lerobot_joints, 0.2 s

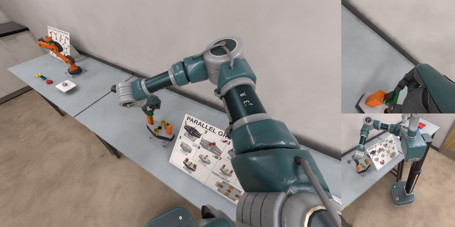R joints 100 23 -117 97 -112 91 -50, 568 -94 1024, -2 -3 -100, 59 -81 1, 10, tips 16 29 124, 16 63 125, 6 45 63, -10 43 56, -22 42 51. Torso joints 799. Base. Camera 127 -31 1517, 60 -23 -76, -36 -93 0
{"j1.pos": 99.7, "j2.pos": 22.8, "j3.pos": -116.6, "j4.pos": 96.6, "j5.pos": -112.4, "j6.pos": 91.5, "j7.pos": -50.4, "grip.pos": 10, "thumb_x.pos": 16.0, "thumb_y.pos": 29.1, "thumb_z.pos": 124.0, "index_x.pos": 16.2, "index_y.pos": 62.5, "index_z.pos": 125.4, "middle_x.pos": 6.4, "middle_y.pos": 44.8, "middle_z.pos": 62.7, "ring_x.pos": -10.2, "ring_y.pos": 42.6, "ring_z.pos": 55.8, "little_x.pos": -21.9, "little_y.pos": 42.0, "little_z.pos": 50.5, "t1.pos": 799.2, "forward.pos": 0.0, "left.pos": 0.0, "turn_left.pos": 0.0}

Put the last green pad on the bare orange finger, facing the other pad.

{"j1.pos": 99.5, "j2.pos": 22.8, "j3.pos": -116.8, "j4.pos": 96.6, "j5.pos": -112.6, "j6.pos": 91.3, "j7.pos": -50.3, "grip.pos": 0, "thumb_x.pos": 18.0, "thumb_y.pos": 45.9, "thumb_z.pos": 119.0, "index_x.pos": 17.4, "index_y.pos": 46.8, "index_z.pos": 120.2, "middle_x.pos": 6.4, "middle_y.pos": 44.8, "middle_z.pos": 62.6, "ring_x.pos": -10.6, "ring_y.pos": 42.1, "ring_z.pos": 56.4, "little_x.pos": -21.5, "little_y.pos": 42.0, "little_z.pos": 50.5, "t1.pos": 799.1, "forward.pos": 0.0, "left.pos": 0.0, "turn_left.pos": 0.0}
